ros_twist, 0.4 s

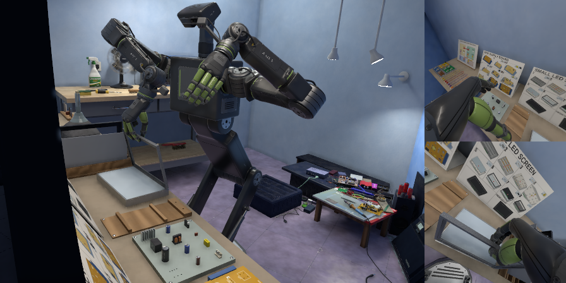R 397 40 188, -22 -1 -97, 95 -24 -22, 0, tips 15 38 123, 24 52 125, 7 53 125, -10 43 56, -22 42 51. L 438 329 387, 35 -42 -84, -76 -65 1, 96, tips 15 12 123, 21 -106 124, 4 -106 125, -13 -107 122, -28 -104 102. Base. Camera 1064 946 513, -73 -62 -29, -66 75 5

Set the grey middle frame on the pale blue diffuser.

right_twist: {linear: {x: 0.000, y: -0.002, z: -0.009}, angular: {x: 0.00, y: 0.00, z: 0.00}}
right_gripper: {position: 0.000}
right_thumb: {thumb_x: 0.000, thumb_y: 0.000, thumb_z: 0.000}
right_index: {index_x: 0.000, index_y: 0.000, index_z: 0.000}
right_middle: {middle_x: 0.000, middle_y: 0.000, middle_z: 0.000}
right_ring: {ring_x: 0.000, ring_y: 0.000, ring_z: 0.000}
right_little: {little_x: 0.000, little_y: 0.000, little_z: 0.000}
left_twist: {linear: {x: 0.000, y: 0.000, z: 0.000}, angular: {x: 0.00, y: 0.00, z: 0.00}}
left_gripper: {position: 0.096}
left_thumb: {thumb_x: 0.000, thumb_y: 0.000, thumb_z: 0.000}
left_index: {index_x: 0.000, index_y: 0.000, index_z: 0.000}
left_middle: {middle_x: 0.000, middle_y: 0.000, middle_z: 0.000}
left_ring: {ring_x: 0.000, ring_y: 0.000, ring_z: 0.000}
left_little: {little_x: 0.000, little_y: 0.000, little_z: 0.000}
cmd_vel: {linear: {x: 0.000, y: 0.000}, angular: {z: 0.000}}
